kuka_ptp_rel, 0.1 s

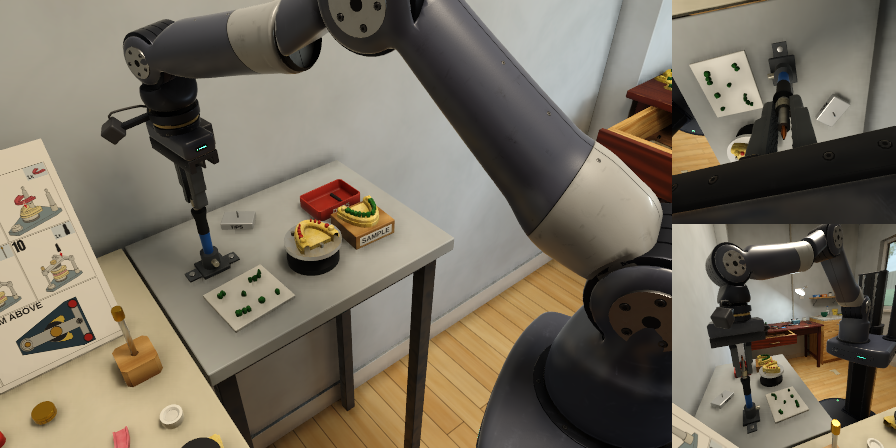R joints 2 56 46 0 77 105, 670 -21 145, 0 -1 -100, 96 -29 0, 15. Torso joints 543. Base. Camera 127 452 599, 42 -68 -60, -87 -49 -5

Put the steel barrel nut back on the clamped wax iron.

PTP_REL {A1 0.00, A2 0.06, A3 -0.11, A4 -0.04, A5 0.02, A6 11.09}
GRIP(7.9)
